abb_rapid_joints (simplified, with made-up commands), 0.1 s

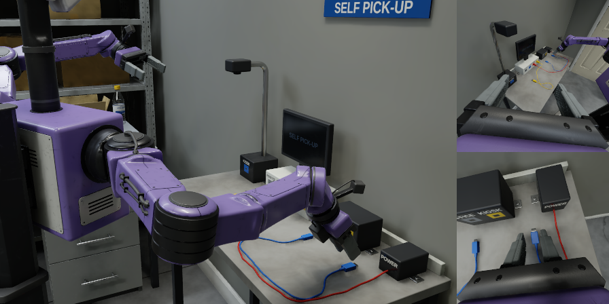R joints 94 123 79 121 -96 -64 -130, 370 -602 55, 49 -26 -83, -47 -88 0, 32. L joints 139 53 52 85 19 -77 124, 545 162 377, 10 -91 -39, -99 -6 -10, 94. Torso joints 661. Camera -506 -898 563, 78 55 -30, 58 -81 0
T_ROB_R: MoveAbsJ [93.9,123.3,79.3,120.6,-95.7,-64.3,-130.4], v10, fine, tool0;
T_ROB_R: g_MoveTo 31.8;
T_ROB_L: MoveAbsJ [138.8,52.9,52.1,85.0,19.4,-77.2,124.2], v10, fine, tool0;
T_ROB_L: g_MoveTo 94.0;
Set_torso [660.9];

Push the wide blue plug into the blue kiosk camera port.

T_ROB_R: MoveAbsJ [93.7,122.5,75.2,119.7,-100.2,-60.1,-129.4], v200, fine, tool0;
